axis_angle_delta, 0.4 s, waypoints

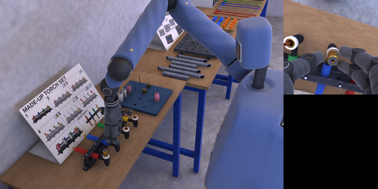R 560 210 85, 0 0 -100, -30 95 0, 27, tips 0 -25 177, 15 25 178, -15 24 178. Base. Camera -79 963 998, 45 -68 -58, -86 -52 -5

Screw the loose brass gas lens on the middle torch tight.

position: 0.1 0.2 0.1; rotation: 0.00 0.00 1.00 45.2; gripper: 2.7; thumb: 0.0 0.0 0.0; index: 0.0 0.0 0.0; middle: 0.0 0.0 0.0
